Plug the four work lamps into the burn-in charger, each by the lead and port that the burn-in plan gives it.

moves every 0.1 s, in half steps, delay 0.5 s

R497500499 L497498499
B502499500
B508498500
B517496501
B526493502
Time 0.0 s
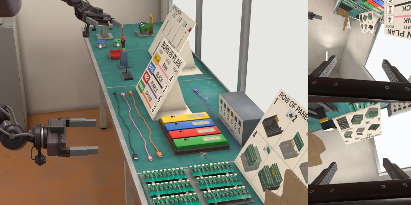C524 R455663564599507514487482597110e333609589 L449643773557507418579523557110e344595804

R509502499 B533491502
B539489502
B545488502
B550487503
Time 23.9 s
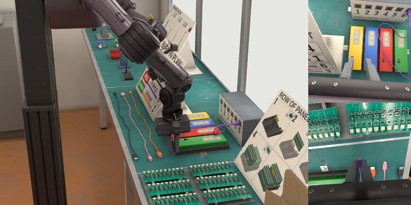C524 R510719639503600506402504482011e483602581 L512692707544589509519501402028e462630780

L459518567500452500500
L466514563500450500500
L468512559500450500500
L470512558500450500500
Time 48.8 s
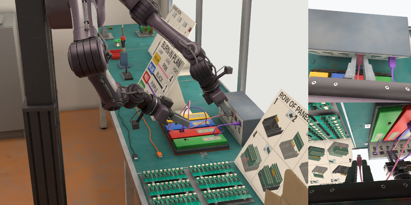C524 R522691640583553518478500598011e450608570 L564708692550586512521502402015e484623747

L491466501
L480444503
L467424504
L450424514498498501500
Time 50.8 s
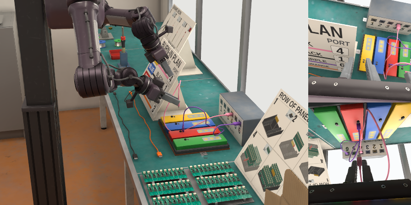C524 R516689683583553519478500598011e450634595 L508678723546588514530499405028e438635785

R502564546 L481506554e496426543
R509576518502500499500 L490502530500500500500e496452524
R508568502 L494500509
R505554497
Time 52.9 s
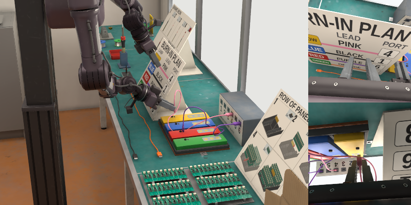C524 R514712715583552518479500598011e447645634 L498681756543589514531500405028e427602815

R499514498 L498500497
R501518497
R501520497
R501520497
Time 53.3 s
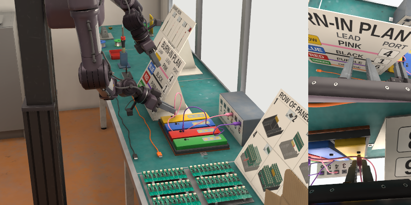C524 R514715714583553517480500598011e447645636 L498681756543589514531500405028e427602815

R498512497
R498508497
R498502497
R498498497
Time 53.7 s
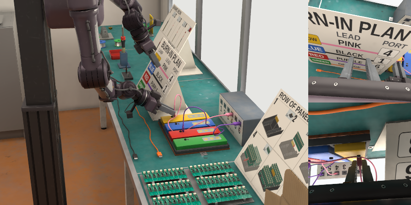C524 R514716715584551517480500598011e446645638 L498681755543589514531500405028e427602814

R498496497
hold
hold
R499498498
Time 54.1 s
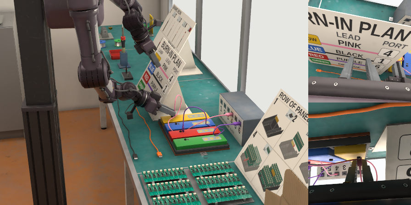C524 R514717715584551517480500598011e446645638 L498681756543589514531500405028e427602814

R499502498
hold
hold
R499502498500500500513
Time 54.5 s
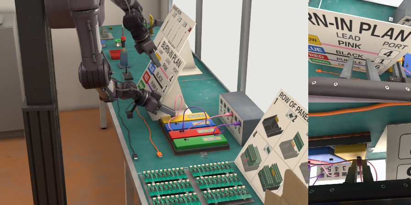C524 R514717714583553517480500598011e446645637 L499681756543589514531500405028e427602815

hold
hold
hold
hold
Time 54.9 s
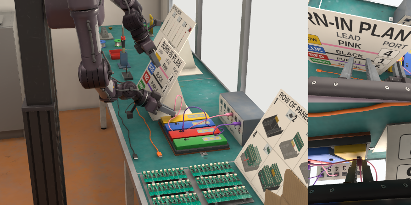C524 R514717714583552517480500598011e446645637 L498681756543589514531500405028e427602815

hold
R493496497 L497498499503502501496
R480486494 L499498498508516505500
R463474490503500501504 L500500496516530507500
R450466479516506507500 L498500497524546509500
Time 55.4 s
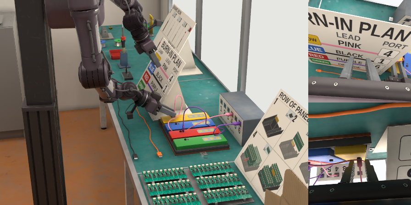C524 R514718714583552517480500598024e446645638 L498681756543589514531500405028e427602814

R446464472529516513500 L498500497531560512500
R461476467550530521500 L499500498533568512500
R481490465568540531500 L501500497536572513500
R491496463573544535500 L502500499538574512500
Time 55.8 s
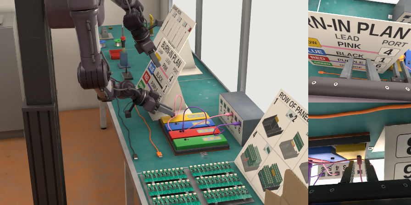C524 R511716714583553517480500598024e446645636 L499681756543589514523504403028e427603814

R494498464572546538500 L502500499540574511500
R494500464571548539500 L498498501541574510500
R494502464569550540500 L498496501540574508500
R493502466566552542500 L500496500540574508500
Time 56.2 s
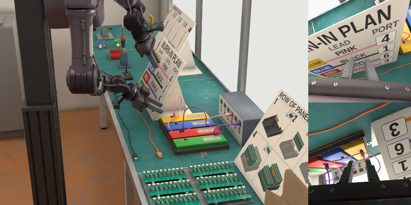C524 R502710709580557520493476597028e439645626 L499681755542589515482525405024e431603814

R495502468562552544500 L498498501541572510500
R496504467559554546500 L500498500543572509500
R496506467558556549500 L501496502545572508500
R496506467554556549500 L501496502545570508500
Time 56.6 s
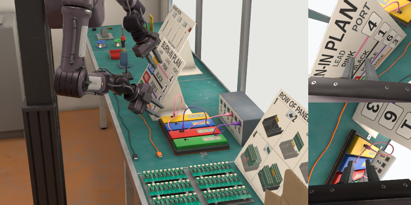C524 R501710700570566528543431558028e431642613 L499681756544588518429547448024e435600815

R496506467549556550500 L500496500545566508500
R497508472545554547500 L500496500542562507500
R498508473540550546500 L499498503538556505500
R499506479531540539500 L499498503531544504500
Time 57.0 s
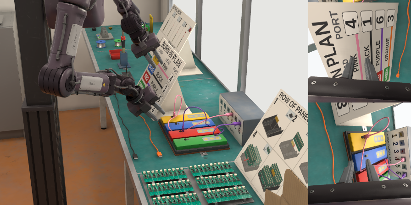C524 R500710693559573535578438499028e423638606 L499681756549585520413548509024e438594817

R498504485522530529500 L499498503524530504500e523498495
R498502492511516514500 L497500499513516502500
L496498498
L496498498
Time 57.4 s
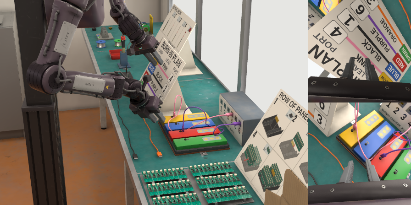C524 R499712687546579541582479447028e415635605 L500680757555581521429532563024e444590818

R499500498500500500500
R499500498
hold
B499495507
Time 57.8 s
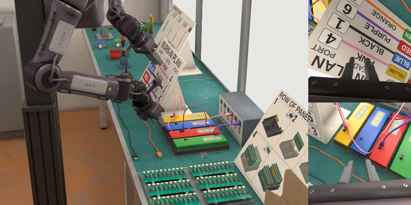C524 R499713684540581544573501431028e411635608 L500680757557579522443520579024e450588816

B497486522
R498498497502500499500 B496476538
B495468550
B494461559
B493457565
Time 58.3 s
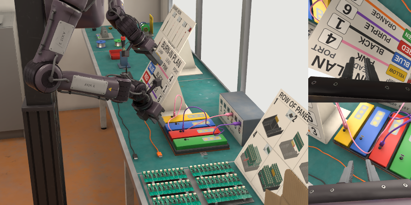C524 R499713684540581544573501431028e412635608 L500680757557579522442520579024e451588816

B493457567
B494460564
B495464557
B496471546
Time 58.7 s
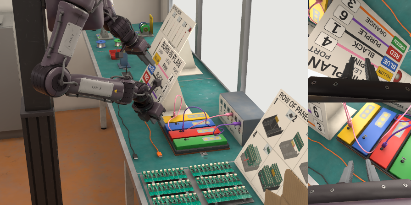C524 R499713683535580548579501439028e419635598 L492680756555579527434521573024e437589809

B497480532
B498490516
hold
hold
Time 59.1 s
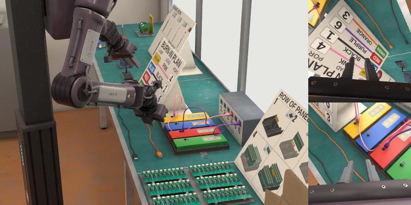C524 R498713680524580555591502458028e437635581 L474680749547579539420520556024e411588792

hold
hold
hold
R500500496501502502500 L500498496501502502500
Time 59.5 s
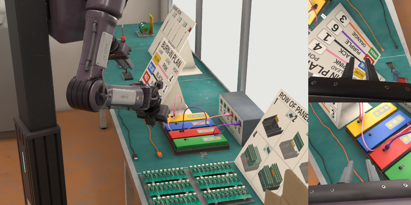C524 R498713679519580557594502466028e448635574 L469680746544579543415520549024e400588781

R499500491497514511500 L498506504506512510500e479502496
R499502487492528521500 L497514514514524519500
R498502482489540532500 L496518524521538530500
R498504478486552539500 L495522534524548539500
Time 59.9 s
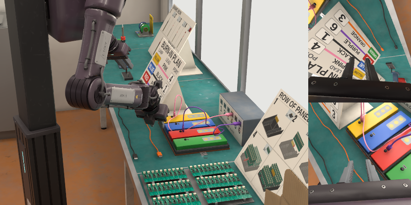C524 R498713680519580556594501466028e448635574 L469680747544579543415521549024e400588781

R498506473483562541500 L492528537527554544500
R498506471482566539500 L494530539527558547500
R498504471480570536500 L496532540526560550500
R498504471478572532500 L495532541524560551500
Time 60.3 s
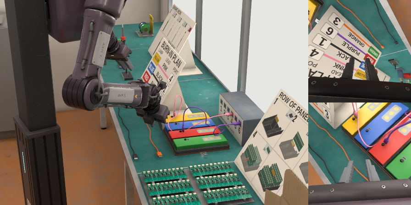C524 R498714678518583552589508456028e445636576 L469682748542580543419511558024e397588781

R501502471478574525500 L496532543521560550500
R501502471477576519500 L496534543520560551500
R500504469475578513500 L497534544517560551500
R502502468475578508500 L498534546514560553500
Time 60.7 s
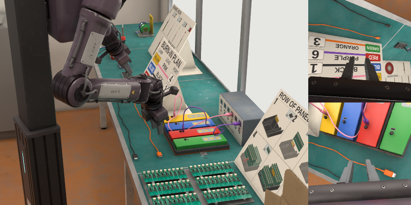C524 R497715672510594533548524416028e436637587 L469689758532584545458470586024e397589780

R502502468473578502500 L497536549512560554500
R502502468474578495500 L498538550509560553500
R502502468475576490500 L499538552507558554500
R503500470476576487500 L499538552506556552500
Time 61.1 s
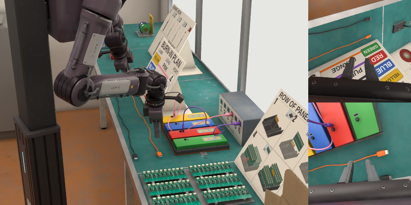C524 R497716666504599512489512401028e436639593 L468697768520586547516450585024e404591781

R504500472478572483500 L500536549503552547500
R503500475479562480500 L500532547501546544500
R501498478482548483500 L499524536500534535500
R502498485490534487500 L499516524500522523500
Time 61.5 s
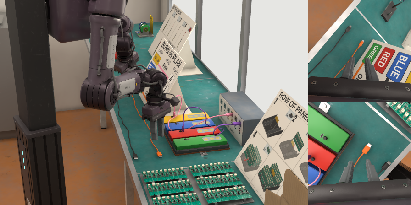C524 R497716659505599489434495425028e454643591 L468706780506588548570462560024e415592780

R499498491496518493500 L499506510500512512500
L497500499500504504500
hold
hold
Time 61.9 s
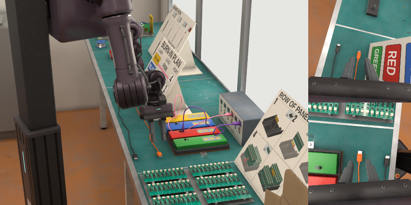C524 R498716654507595469405497468028e477643594 L468714792493586550596492528024e427594778

hold
hold
R497500499
R497500499
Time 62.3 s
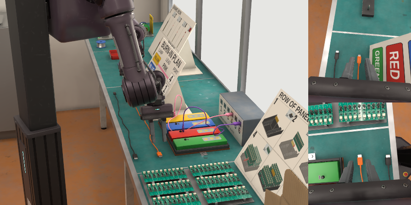C524 R498716652508593465402501480028e483642595 L468716794490585551598500520024e432596776

hold
hold
R500514500496500500500 L497514499503500501500
R500530500493500500500 L498530501506500501500
R499536498492500498500 L499536503508500502500
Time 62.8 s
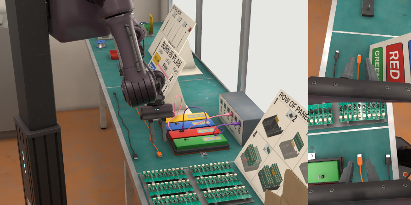C524 R498716653508594465402500479028e483642595 L468716794490586551598500520024e432596776

R499534498493500497500 L500536500508500502500
R499528498496500498500 L499528498
R499522498497500499500 L499520498
R499518498 L499516498
R499514498 L499514498
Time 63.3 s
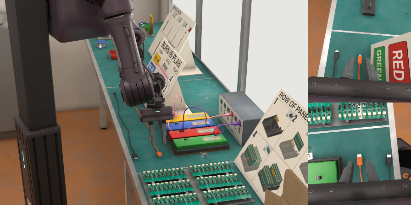C524 R498719653507593463402500479028e480643598 L468718794489585552598500520024e434598774

R501508497 L499508498
hold
hold
R499500498500500500472 L499500498500500500476
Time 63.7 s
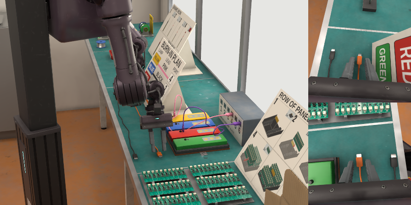C524 R498726653509591459402500479028e475645603 L468726795488582555598500520024e437604770

hold
hold
hold
hold
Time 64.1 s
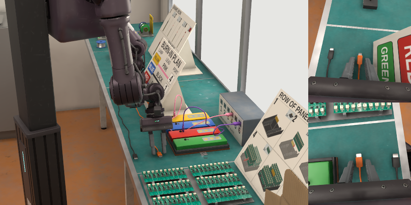C524 R498728653509591459402500479028e473645605 L468728795488582556598500520024e438606769

L499500498
hold
hold
R506490501500492500500 L499490484497494495500
